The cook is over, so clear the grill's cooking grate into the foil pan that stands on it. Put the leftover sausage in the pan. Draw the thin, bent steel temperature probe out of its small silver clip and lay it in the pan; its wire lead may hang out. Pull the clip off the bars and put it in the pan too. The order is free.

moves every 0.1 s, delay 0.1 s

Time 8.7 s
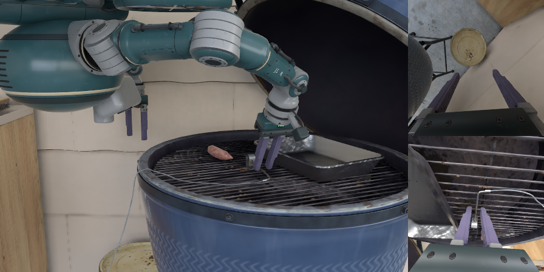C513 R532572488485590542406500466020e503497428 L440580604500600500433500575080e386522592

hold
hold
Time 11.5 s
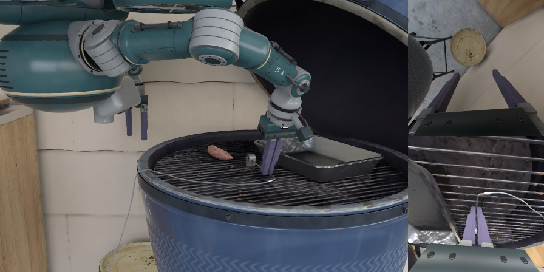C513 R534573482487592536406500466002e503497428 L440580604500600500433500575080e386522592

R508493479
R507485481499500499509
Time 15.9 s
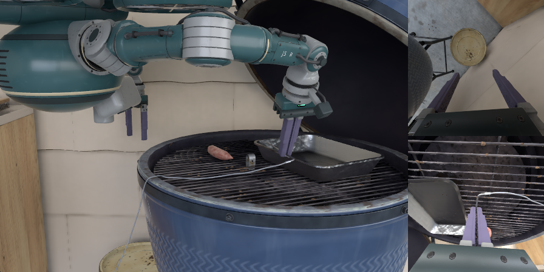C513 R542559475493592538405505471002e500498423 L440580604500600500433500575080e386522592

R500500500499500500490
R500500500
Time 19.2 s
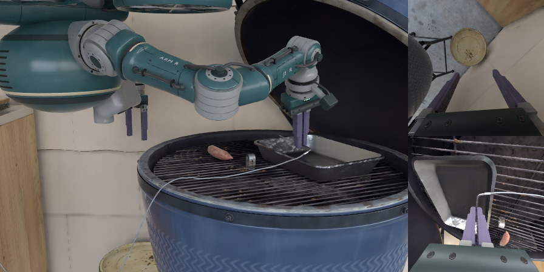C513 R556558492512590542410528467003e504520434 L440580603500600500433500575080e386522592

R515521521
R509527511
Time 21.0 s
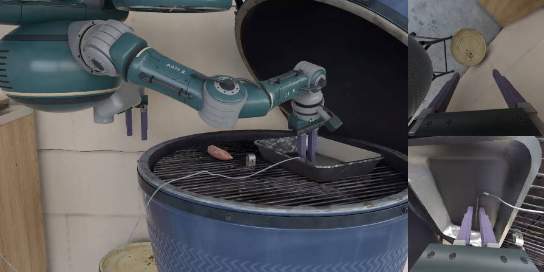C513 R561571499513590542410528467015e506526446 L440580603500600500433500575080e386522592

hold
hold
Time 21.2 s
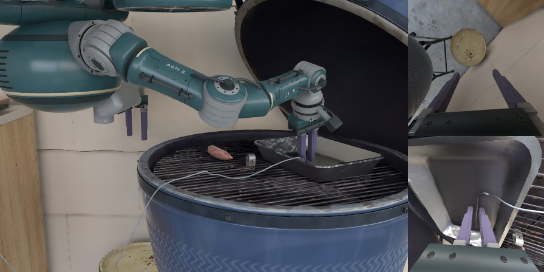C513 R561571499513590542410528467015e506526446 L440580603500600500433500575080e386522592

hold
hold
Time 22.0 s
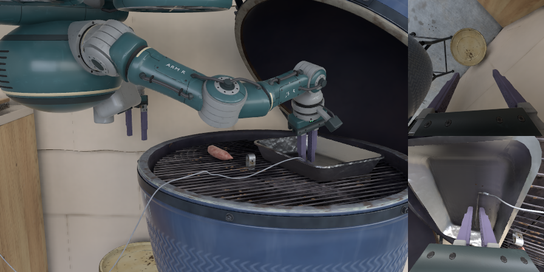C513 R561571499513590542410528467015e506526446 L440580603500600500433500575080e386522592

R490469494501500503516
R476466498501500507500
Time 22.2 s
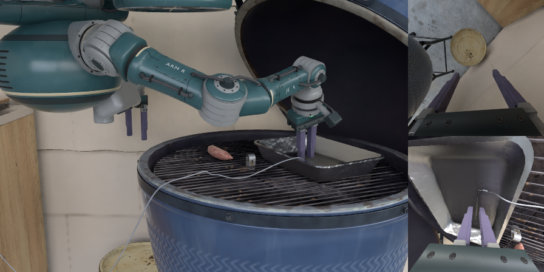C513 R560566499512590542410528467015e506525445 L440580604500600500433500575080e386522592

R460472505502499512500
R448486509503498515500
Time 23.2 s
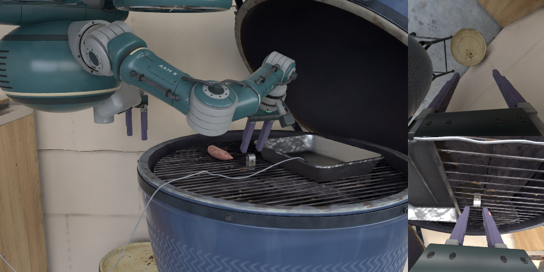C513 R527564503483586548406500466031e501527435 L440580603500600500433500575080e386522592

R498511500500499501500
R498520499
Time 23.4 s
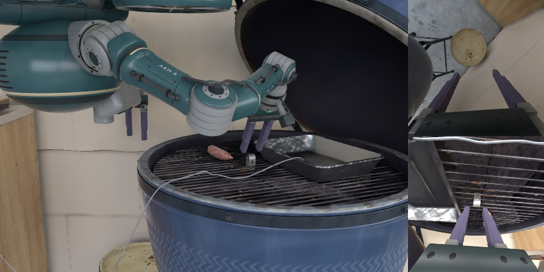C513 R527564503483586548406500466031e501527435 L440580603500600500433500575080e386522592

R498520499
R499514500
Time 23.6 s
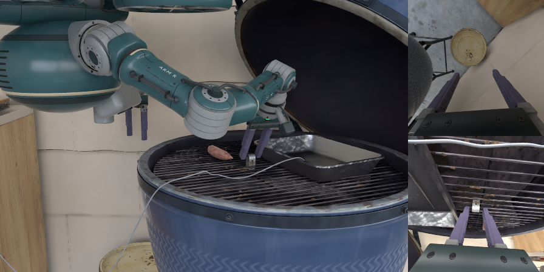C513 R526569503482586548406499465031e500528435 L440580604500600500433500575080e386522592

R500508500
hold
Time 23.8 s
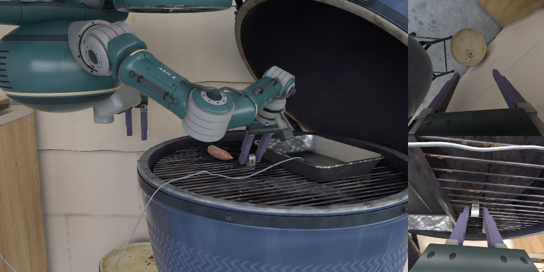C513 R526572503482586548406499465031e499530435 L440580603500600500433500575080e386522592

hold
R500500500500500500482
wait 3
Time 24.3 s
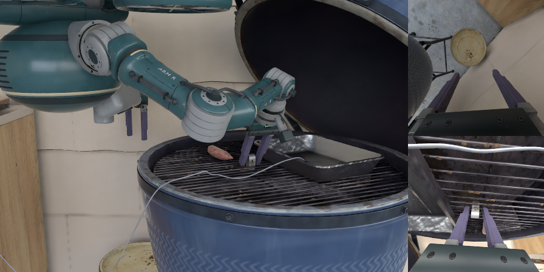C513 R526572503482586548406500465031e499530435 L440580603500600500433500575080e386522592

hold
hold
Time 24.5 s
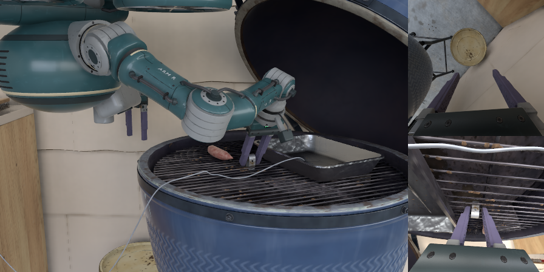C513 R526572503482586548406499465028e499530435 L440580603500600500433500575080e386522592

R500500500499500500493
hold
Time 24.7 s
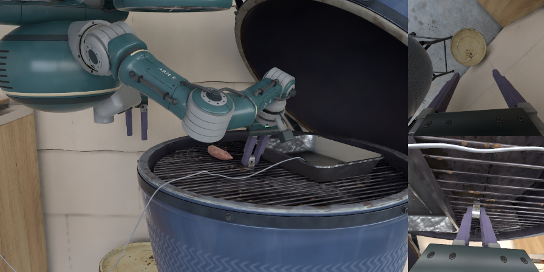C513 R526572503482586548406499465017e499530435 L440580603500600500433500575080e386522592

R500499500
R500495500501500500504
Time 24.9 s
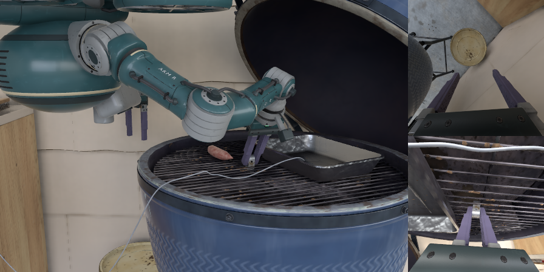C513 R526572503482586547406499465017e500530435 L440580604500600500433500575080e386522592

R500489500
R500483500
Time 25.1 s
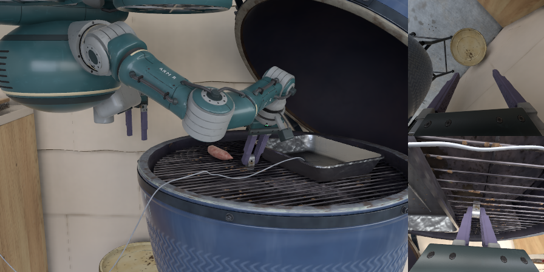C513 R526571503482586547406499465017e500530435 L440580603500600500433500575080e386522592

R500478500
R500470500
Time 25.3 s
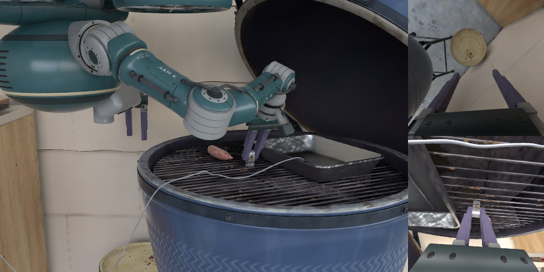C513 R526568503482586548406500465017e500528435 L440580603500600500433500575080e386522592

R500465500
R500476500
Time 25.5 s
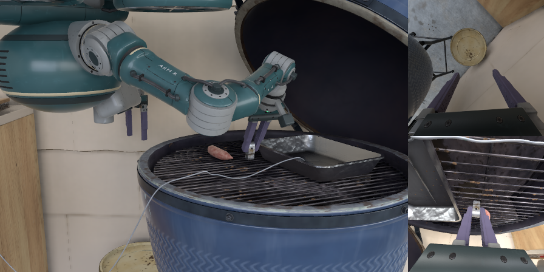C513 R526562503482586548406500465017e501526435 L440580603500600500433500575080e386522592

hold
R499500500
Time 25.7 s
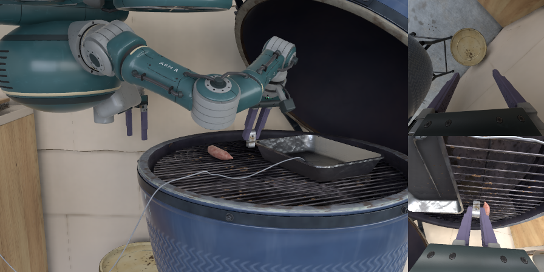C513 R526556503482586548406500465017e503524436 L440580603500600500433500575080e386522592

hold
R503500502
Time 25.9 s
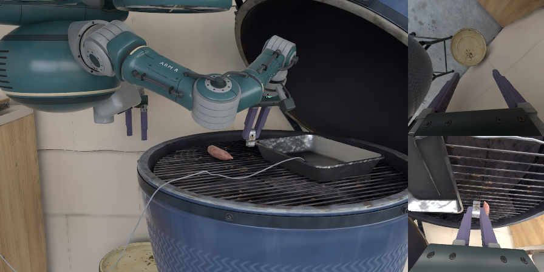C513 R526556503482586548406500465017e503524436 L440580603500600500433500575080e386522592

R520497513504504501500
R537495524509508501500
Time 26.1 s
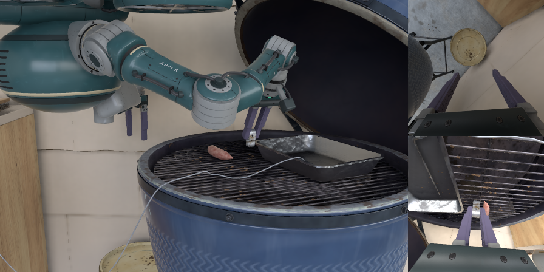C513 R527556503482586548406500465017e503524436 L440580603500600500433500575080e386522592

R545500529510509501500
R542508527509509501500
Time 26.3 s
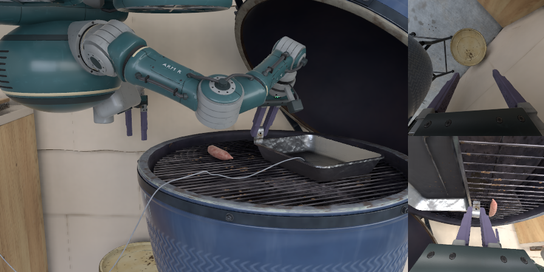C513 R534555508483582554405500470017e505525442 L440580603500600500433500575080e386522592

R530521519506506500500
R517530510503504499500
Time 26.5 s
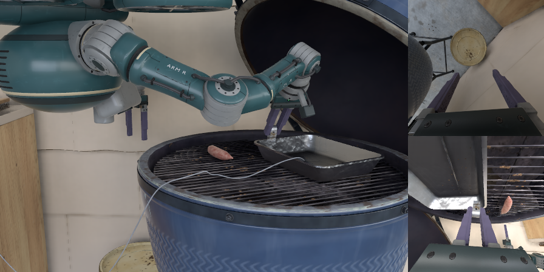C513 R541555513484579559403500474017e507525449 L440580603500600500433500575080e386522592

R507528503
R502519500500501499512
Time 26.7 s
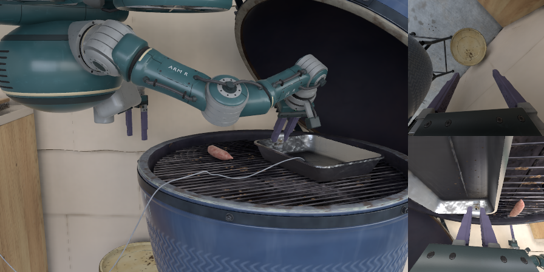C513 R547562517486577563402501478017e507527453 L440580604500600500433500575080e386522592

R501509500
hold
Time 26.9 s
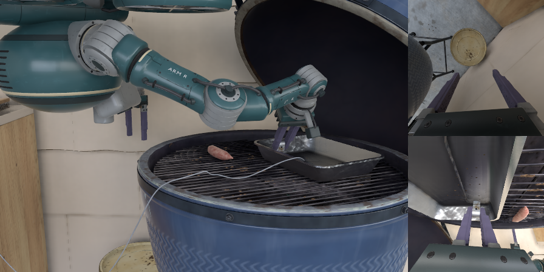C513 R547566517487577563402501479017e507528453 L440580603500600500433500575080e386522592

hold
hold
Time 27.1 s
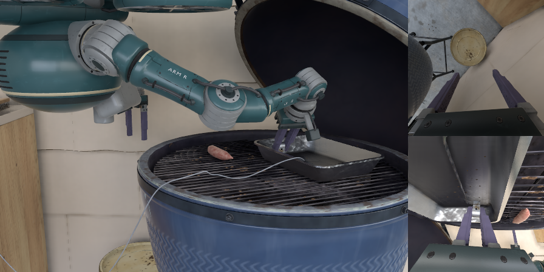C513 R547567517487577563402501479020e506528453 L440580604500600500433500575080e386522592

hold
hold
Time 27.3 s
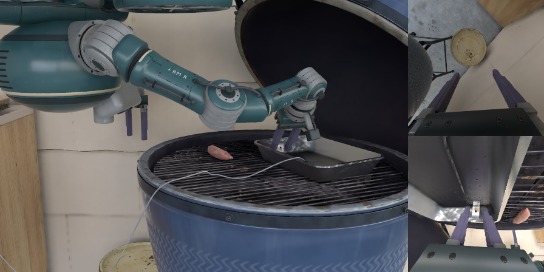C513 R547567517488577563402501479029e506528453 L440580603500600500433500575080e386522592

hold
R498487495499499500500
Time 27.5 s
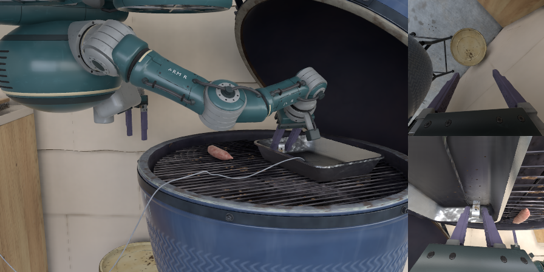C513 R547567517488577563402501479029e506528453 L440580603500600500433500575080e386522592

R492476491499498500523
R477475495499495500500
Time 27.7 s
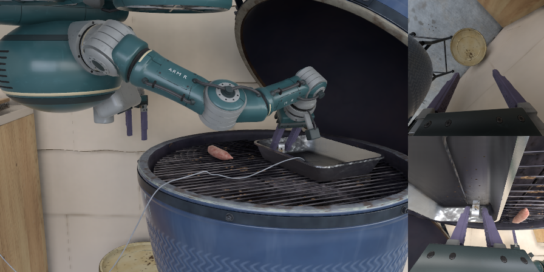C513 R547567516487577563402501479029e507528452 L440580604500600500433500575080e386522592

R460483503498492500500
R450492508498491500500
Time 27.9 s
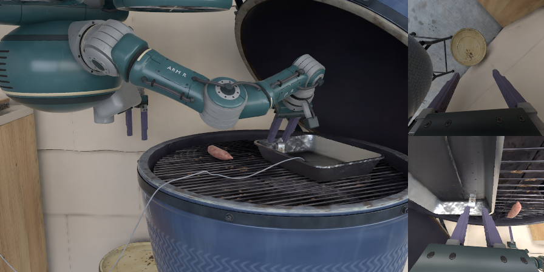C513 R545561514487578562403502477029e506527449 L440580603500600500433500575080e386522592

R448498509498490501500
R448500508498490501500
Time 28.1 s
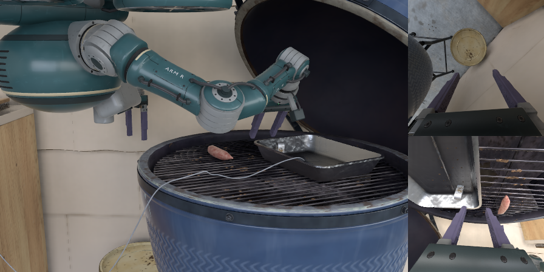C513 R533557516483579559405502469050e505529445 L440580604500600500433500575080e386522592

R449503508498490500500
R454512508498491501500
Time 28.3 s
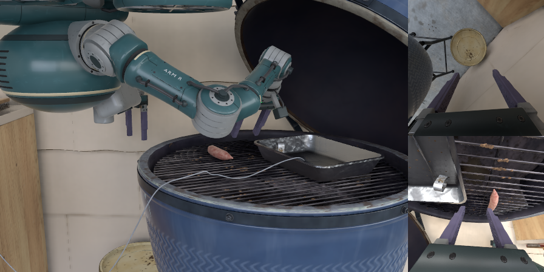C513 R524557517479580557407501464052e503530443 L440580603500600500433500575080e386522592

R460519507498493501500
R476514504499496501500
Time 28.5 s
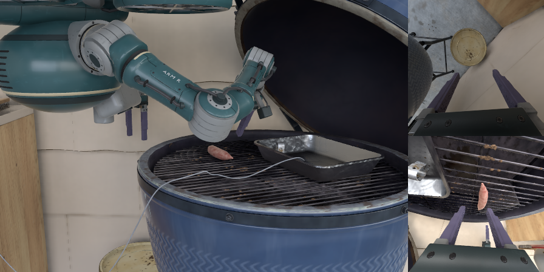C513 R514558519476581554409501458052e502532443 L440580603500600500433500575080e386522592

R490506501
hold
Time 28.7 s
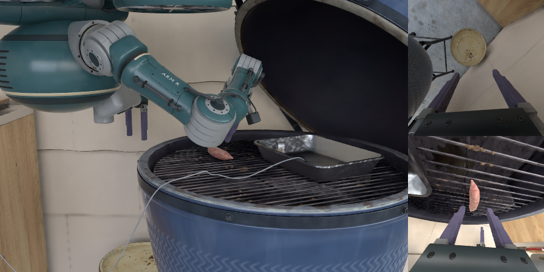C513 R505563520473582551411500454052e500534442 L440580604500600500433500575080e386522592

R500501501
hold
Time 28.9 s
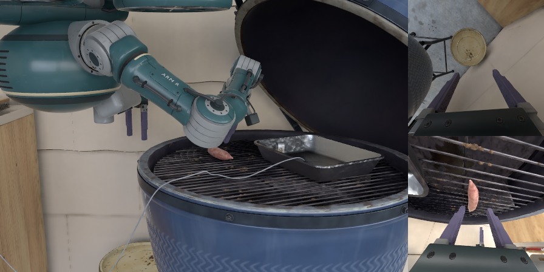C513 R505563520473581551411500454052e500534442 L440580603500600500433500575080e386522592

hold
hold
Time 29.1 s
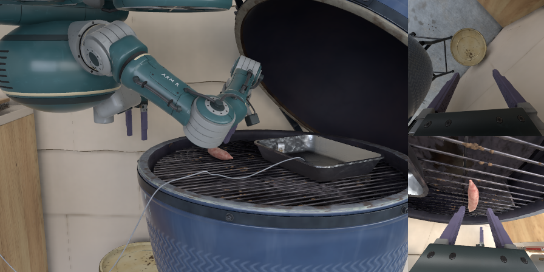C513 R505564521473581551411499454052e500534442 L440580604500600500433500575080e386522592

R502511502
R505522504
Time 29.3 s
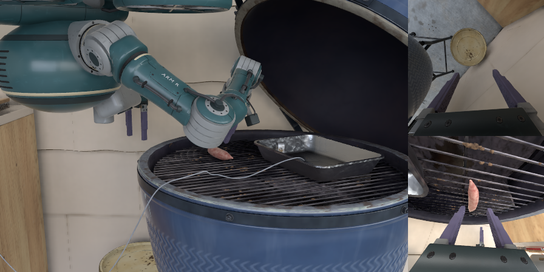C513 R505564521473581551411500454052e500534442 L440580603500600500433500575080e386522592

R503522503
R501516501
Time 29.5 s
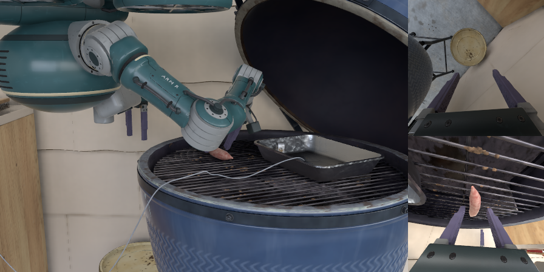C513 R506569522472581551411499453052e499536443 L440580604500600500433500575080e386522592

R500509500
hold
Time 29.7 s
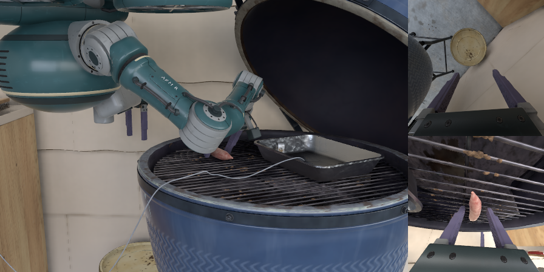C513 R506572522472581551412499453052e498537443 L440580603500600500433500575080e386522592

hold
R500499500500500500472
hold
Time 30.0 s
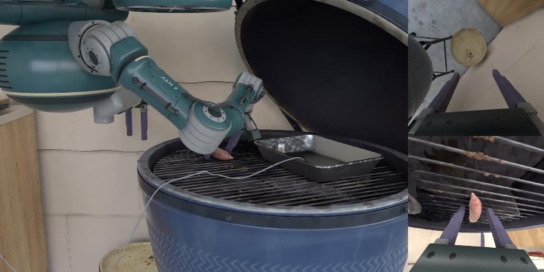C513 R506573522473581551411499454052e498537443 L440580603500600500433500575080e386522592

hold
hold
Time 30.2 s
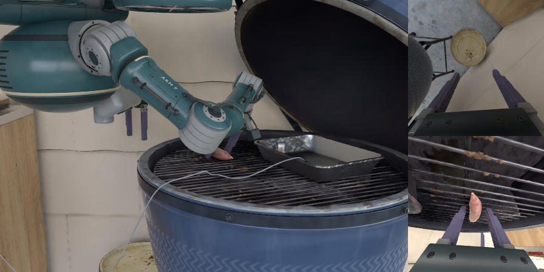C513 R506572522472581551411499453043e498537443 L440580603500600500433500575080e386522592

hold
hold
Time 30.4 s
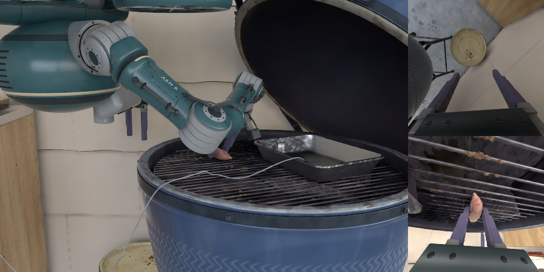C513 R506572522472581551411499454026e498537443 L440580603500600500433500575080e386522592

R500498500500500500496
R500488500
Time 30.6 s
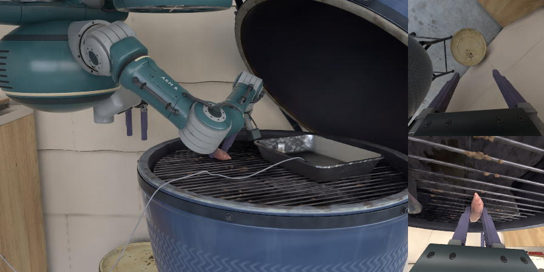C513 R506572522472581551411499454025e498537443 L440580603500600500433500575080e386522592

R501476500
R501469500500500499496
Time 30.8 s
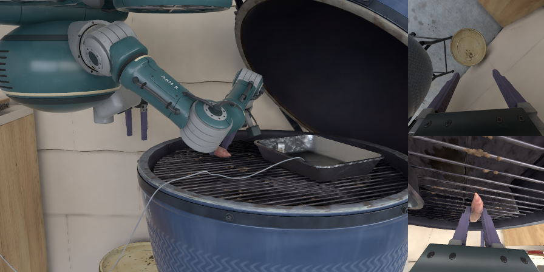C513 R506570522472581551411499453024e499537443 L440580603500600500433500575080e386522592

R500470500500500500508
R500482500
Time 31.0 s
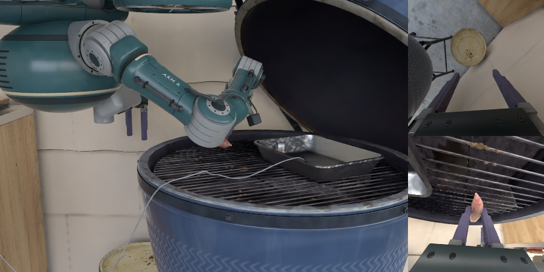C513 R506562522473582551411500454024e501534444 L440580603500600500433500575080e386522592

R500494500
hold
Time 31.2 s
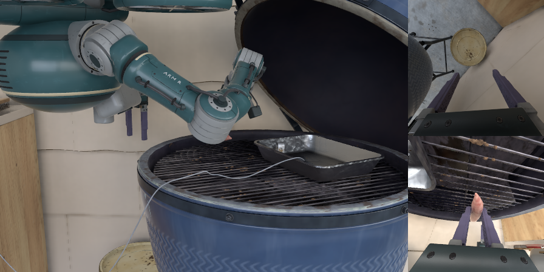C513 R506559522473581551411500454024e502533445 L440580603500600500433500575080e386522592

hold
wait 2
R522498498501508498500
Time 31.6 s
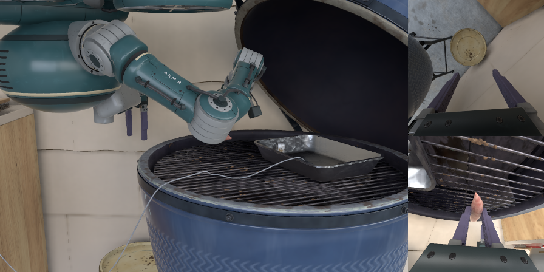C513 R506559522473581551411499454024e502533445 L440580603500600500433500575080e386522592

R545496496501516497500
R555496494501519496500
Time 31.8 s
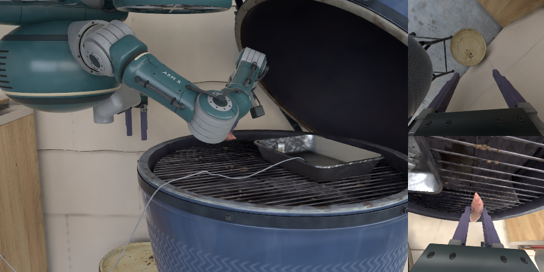C513 R512559521478581554408501460024e502532444 L440580604500600500433500575080e386522592

R556497494500519496500
R555499494500518496500
